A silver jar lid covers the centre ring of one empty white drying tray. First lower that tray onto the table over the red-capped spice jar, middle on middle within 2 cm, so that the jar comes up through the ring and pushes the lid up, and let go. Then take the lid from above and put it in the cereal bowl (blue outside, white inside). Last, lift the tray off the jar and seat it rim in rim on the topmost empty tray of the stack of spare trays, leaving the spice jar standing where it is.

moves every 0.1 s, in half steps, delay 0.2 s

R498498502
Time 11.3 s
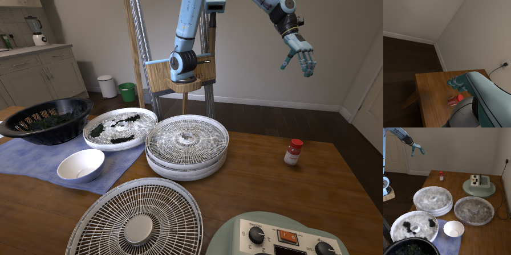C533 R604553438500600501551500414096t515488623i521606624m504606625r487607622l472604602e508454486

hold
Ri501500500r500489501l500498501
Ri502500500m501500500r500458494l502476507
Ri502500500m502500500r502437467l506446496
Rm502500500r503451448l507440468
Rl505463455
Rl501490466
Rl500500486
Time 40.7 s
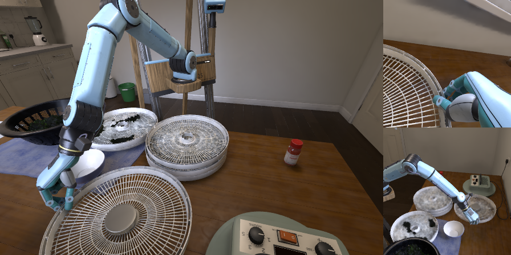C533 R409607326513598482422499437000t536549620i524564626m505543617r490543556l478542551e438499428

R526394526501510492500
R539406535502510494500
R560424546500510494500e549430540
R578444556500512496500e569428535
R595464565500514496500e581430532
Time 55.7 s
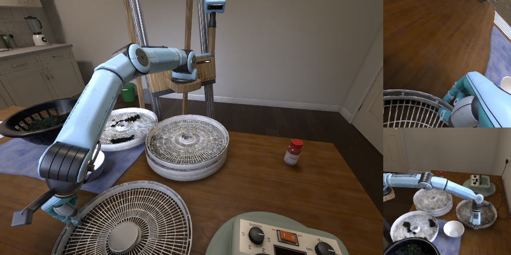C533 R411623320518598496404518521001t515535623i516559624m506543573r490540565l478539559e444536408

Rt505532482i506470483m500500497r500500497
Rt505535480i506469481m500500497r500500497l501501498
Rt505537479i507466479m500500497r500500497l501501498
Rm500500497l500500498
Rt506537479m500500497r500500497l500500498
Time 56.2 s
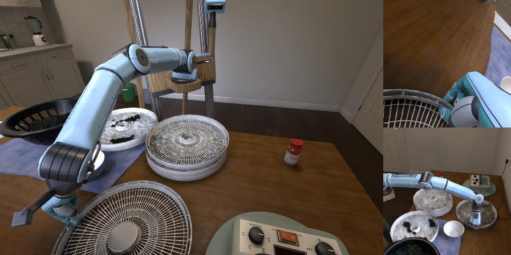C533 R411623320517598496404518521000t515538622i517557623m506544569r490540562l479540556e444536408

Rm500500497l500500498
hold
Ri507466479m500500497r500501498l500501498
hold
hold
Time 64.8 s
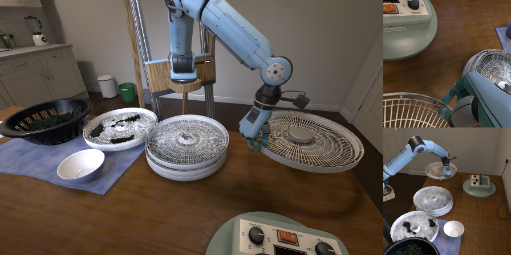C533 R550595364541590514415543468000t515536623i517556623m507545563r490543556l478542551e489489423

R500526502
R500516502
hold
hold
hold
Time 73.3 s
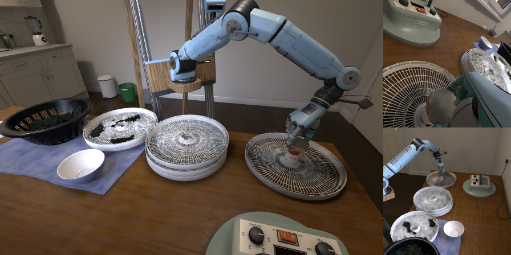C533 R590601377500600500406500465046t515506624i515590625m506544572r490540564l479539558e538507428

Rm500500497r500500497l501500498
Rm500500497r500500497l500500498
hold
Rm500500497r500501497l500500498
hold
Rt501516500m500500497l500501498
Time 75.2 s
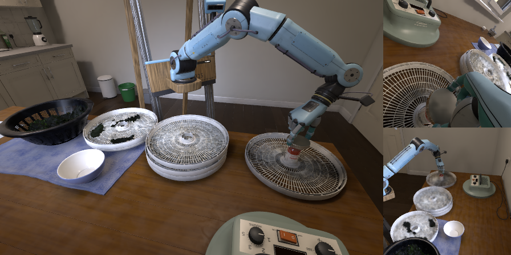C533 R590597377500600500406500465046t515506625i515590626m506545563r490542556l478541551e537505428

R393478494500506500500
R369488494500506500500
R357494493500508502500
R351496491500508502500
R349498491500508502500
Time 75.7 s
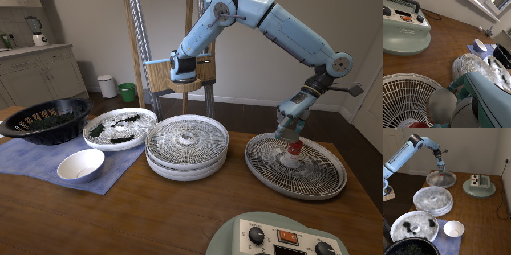C533 R575590376501600500405501468046t515506625i515590626m506545563r490542556l478541551e526495429

R347496493500508500500
R347496493500508500500
R349496493500508500500
R349498493500508500500
R349498493500508500500
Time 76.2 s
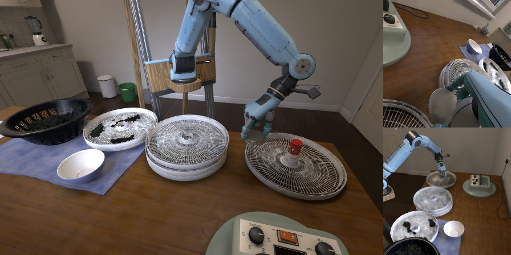C533 R545590374500600500404500473046t515506625i515590626m506545563r490542556l478541551e508484431

R347498493500508502500
R349496491500508502500
R349496491500508502500
R349498491500508500500
R349498493500508500500
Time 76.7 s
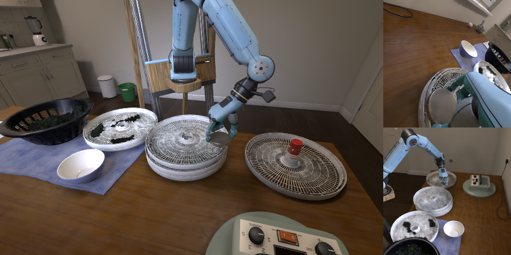C533 R516590372500600500402500478046t515506625i515590626m506545563r490542556l478541551e493477435

R349498493500508500500
R349498493500508500500
R349496493500508500500
R349498493500508500500
R349496493500508500500
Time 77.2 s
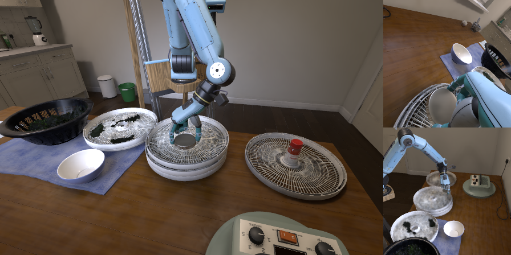C533 R486590370500600500401500483046t515506625i515590626m506545563r490542556l478541551e480473439

R349496493500508502500
R349496491500508502500
R349498491500508500500
R349498493500508500500
R349498493498508500500
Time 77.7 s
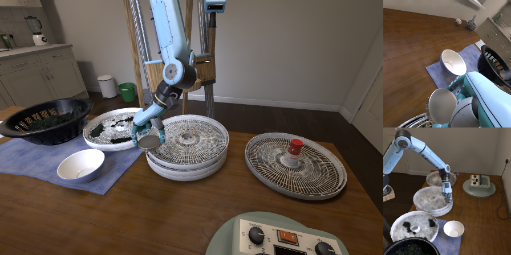C533 R456590368500600501401500488046t515506625i515590626m506545563r490542556l478541551e469472442

R351498493498508502500
R351498493498508502500
R351498493500508500500
R353504493500508500500
R361516494
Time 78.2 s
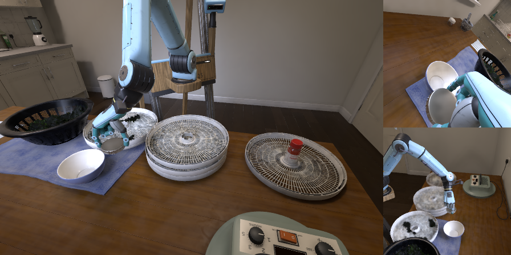C533 R427590366500600500400500494046t515506625i515590626m506545563r490542556l478541551e457475442

R385536494498506500500
R413552496
R448556500
R472548500
R490532501
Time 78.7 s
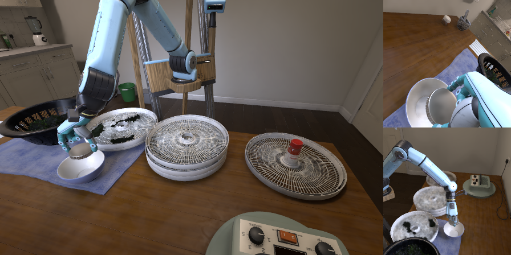C533 R402595364501600501400501498046t515506625i515590626m506545563r490542556l478541551e445482439

hold
R500504502
hold
hold
hold
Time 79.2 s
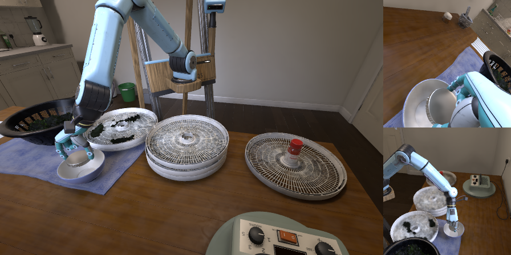C533 R398602364500600500400500499046t515506625i515590626m506545563r490542556l478541551e443486437

hold
R502496504
R504496504
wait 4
R500506502
R500516502
R500536502
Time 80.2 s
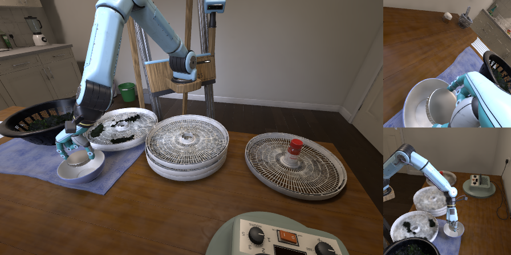C533 R398602364500600500400500499046t515506625i515590626m506545563r490542556l478541551e443485437

R502552502
R502560502
R502558502t499515499r500501500
R500546502
R500536502t500512499i501488500
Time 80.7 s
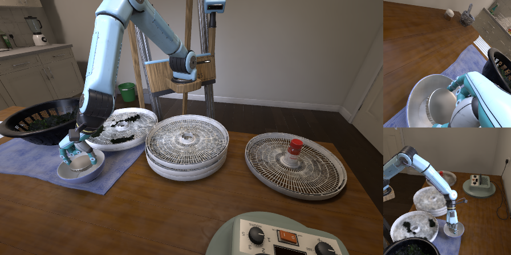C533 R398610364500600500400500499046t515506625i515590626m506545563r490542556l478541551e442491432

Rt501504500i501496500
R502510502t501500500i500501500r500499500
Rt501500500
Rt500499500i499501500
hold
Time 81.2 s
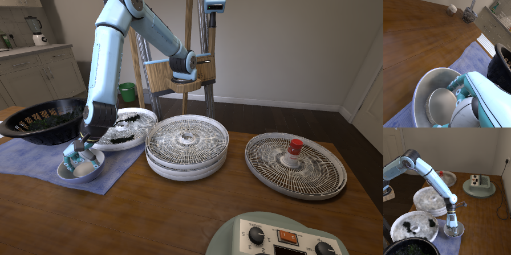C533 R398616364500600500400500499048t515505624i515591625m506545563r490543556l478541551e442494430

Rt500498500i500501500
hold
Rt500497500m500499502r500499502l500499501
Rm500499506r500499504l501498505
Rl500499504
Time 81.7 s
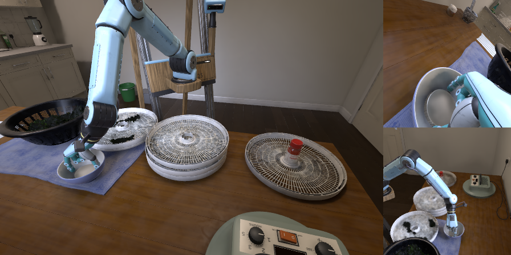C533 R398617364500600500400500499050t515503624i515593625m506545563r490542556l478541551e442494430

Rm500500506r500499506l500499503
Rm500500505l500500504
Rr500500504
Rl501500502
Rl501500501
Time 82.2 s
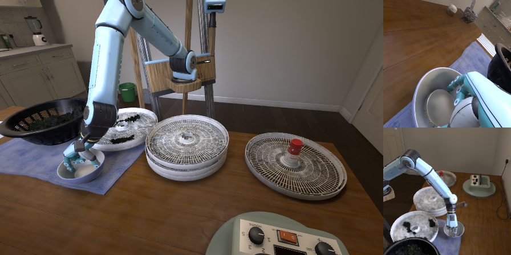C533 R398616364500600500400500499052t515501624i515593625m506544571r490540563l478539556e442494430

hold
R500494502
R500484502
R500468502
R500442502m500500501l500500501
R502420502r500499501
R510404503m500500501
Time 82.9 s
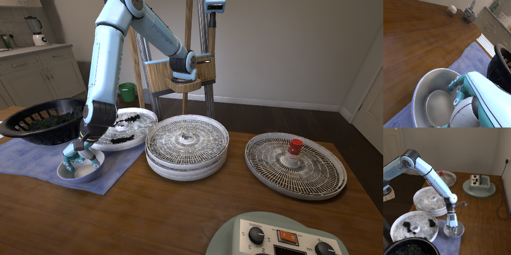C533 R398615364500600500400500498052t515501624i515593625m506544573r490541565l479539558e442493431

R522402502t500501500i500499500
R548418502500498498500
R574440503500496498500t500502500i500498500
R605464504502492496500t500503500i500497500
R627482503502490496500t500508501i500493501m500500498r500501499l500500499
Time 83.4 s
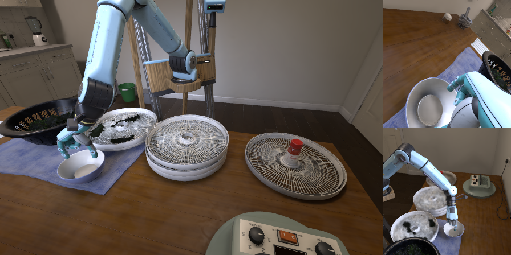C533 R401599364500600500400500498051t515502624i515592625m506544574r490540566l479539559e445483438

R639492504502490496500t500502500i500498500m500500501r500501500l500499500
R645496503500490496500t500504500i500497500m500500501
R647496503500490496500t500499500i500501500r500500501l500500501
R647496503500490494500t500502500i500498500
R647498503502490494500t500503500i500497500m500500499
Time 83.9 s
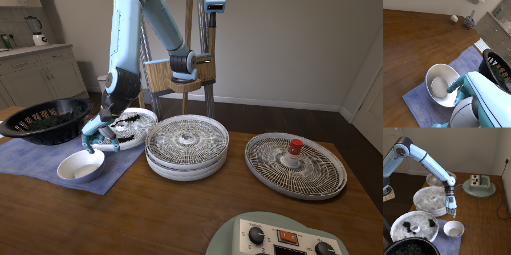C533 R425595364503600500400503493043t515507625i515587626m506544574r490541566l479539559e454478440

R647496503502492494500t500499500i500501500m499500500
R647498503502490494500t500502500i500499500m499500500
R646498501500490494500i500498500m500500501
R647498503502490494500t501507500i501492500m501500498r500500498l500500498
R647498503502490496500t500501500i500499500m501500500r499500500l501500500
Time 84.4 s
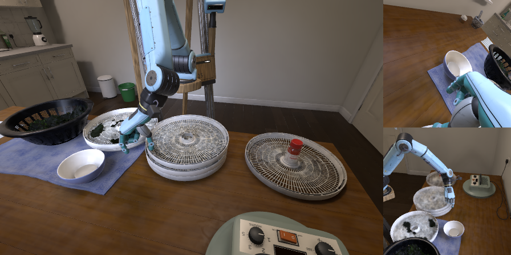C533 R453594364506600501401506486042t515508625i515586626m506544574r490540566l478539560e465475439

R647498503502490496500t500502500i500498500
R647498503502490496500i500497500m500500501r500500501
R646496501500490494500t500506499i500492499m500500499r500500499l500500499
R646496501500492494500t500501500i500499500m499500500r500499500l499500500
R646496501502492494500t500503500i500499500r500500501l500500501
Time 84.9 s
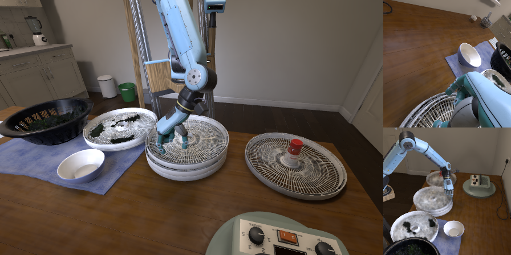C533 R482595364509600502403509480034t515513625i515580626m507544574r490540566l479539560e475476436

R647498503502490494500t500503500i500496500r501500500l501500500
R647498503502490494500t500501500i500498500r500501500l501500500
R647498503502490494500t500503500i500497500m501500500
R647498503502490496500i500497500
R644498501502490496500t500507499i500493499m500500498r500500498l500500498
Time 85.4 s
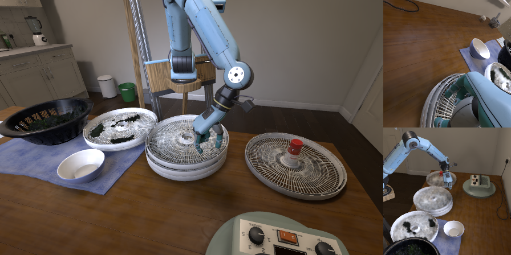C533 R511594364513599504404513474027t515517624i515575625m506544574r491540566l479539560e486479432

R643502503502490496500t500502500i500498500m500500501r500499500l500501500
R635510502500492494500t500501500i500498500m500500501l500500501
R615532504500494496500t500505499i500495499m500500499r500500499l500500499
R590554501500494496500t500501500i499500500m500500501r500500501l500499500
R558576502m500500501r500500501
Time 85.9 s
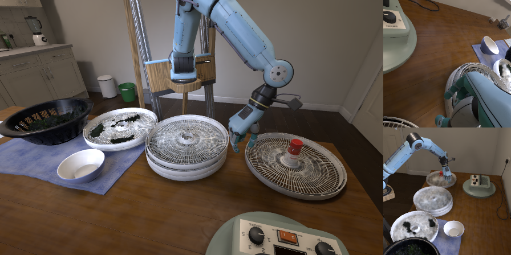C533 R540595364515599506407516468021t515521624i515571625m506543574r490540566l479539559e499486427

R532586502i500503501r500500501l500500501
R514576503i500501500
R504560504
R500534502
hold
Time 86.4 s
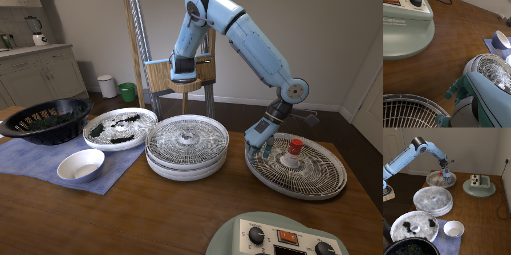C533 R552609364516598507408518465020t515523624i515571626m506543574r490540566l478539560e507496420

R500504502
hold
hold
hold
hold
